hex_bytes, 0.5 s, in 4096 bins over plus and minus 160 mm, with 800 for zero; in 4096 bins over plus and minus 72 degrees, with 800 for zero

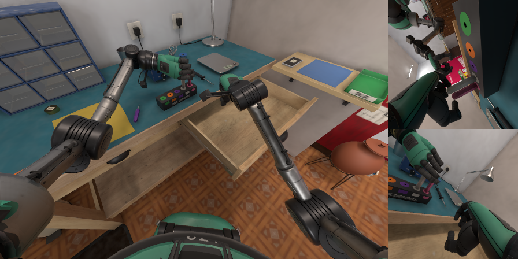R 106 329 430, -1 91 42, -4 -42 91, 16, tips 18 25 107, 17 68 108, 6 43 74, -10 40 66, -21 39 59. L -19 283 537, 75 28 60, -62 -2 78, 13, tips 17 -27 107, 17 -67 108, 6 -44 74, -10 -41 65, -22 -39 59. Base. Head 5 44. Camera 1274, -1 79 61, 100 1 0

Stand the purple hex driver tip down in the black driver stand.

800800800800800800D628008008008008008008008008008008008008008008006D88017987DF80B7F4D5E7FE81C7FD8007F3801800800800800800800809803813800800800800800
